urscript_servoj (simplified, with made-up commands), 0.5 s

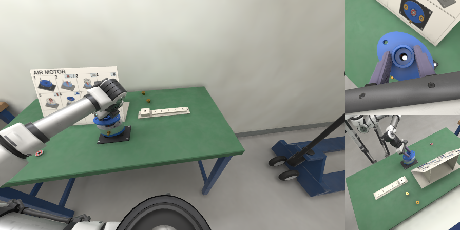R joints -80 103 82 122 113 91 -91, 715 225 149, 41 47 -78, 75 -66 0, 41. Torso joints 598. Camera 252 -13 544, 72 -12 -69, -16 -99 0
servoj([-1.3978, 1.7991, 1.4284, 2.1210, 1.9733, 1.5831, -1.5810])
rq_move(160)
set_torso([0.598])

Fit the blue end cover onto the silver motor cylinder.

servoj([-1.3961, 1.7889, 1.4472, 2.1301, 1.9928, 1.5770, -1.5933])
rq_move(253)
